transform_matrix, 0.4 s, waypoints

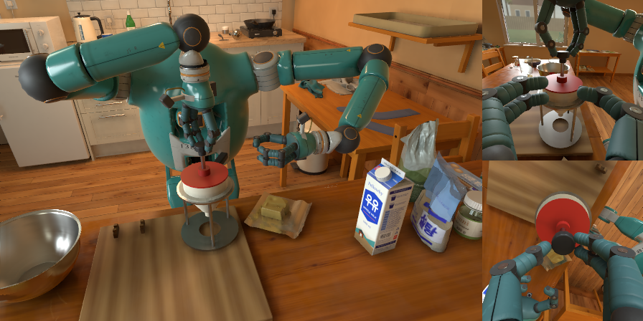R 421 -15 284, -1 0 -100, -89 -46 0, 31, tips 0 -25 145, 12 23 146, -12 24 146. L 423 110 250, -2 -100 1, -100 2 -1, 34, tips 0 27 130, 12 -25 131, -12 -25 131. Base. Camera 1076 -58 609, -85 17 -50, 21 98 -3
right matrix: 0.464 -0.886 -0.005 0.421 -0.886 -0.464 0.002 -0.015 -0.004 0.004 -1.000 0.284; gripper: 0.031; thumb: 0.000 -0.025 0.145; index: 0.012 0.023 0.146; middle: -0.012 0.024 0.146
left matrix: -0.015 -1.000 -0.023 0.423 0.010 0.022 -1.000 0.110 1.000 -0.015 0.009 0.250; gripper: 0.034; thumb: 0.000 0.027 0.130; index: 0.012 -0.025 0.131; middle: -0.012 -0.025 0.131
base: 0.000 0.000 0.000

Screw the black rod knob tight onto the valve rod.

right matrix: 0.455 -0.890 -0.005 0.420 -0.890 -0.455 0.002 -0.015 -0.004 0.004 -1.000 0.285; gripper: 0.023; thumb: 0.000 -0.022 0.145; index: 0.012 0.020 0.147; middle: -0.012 0.018 0.146
left matrix: -0.015 -1.000 -0.023 0.423 0.009 0.023 -1.000 0.110 1.000 -0.015 0.009 0.250; gripper: 0.035; thumb: 0.000 0.026 0.130
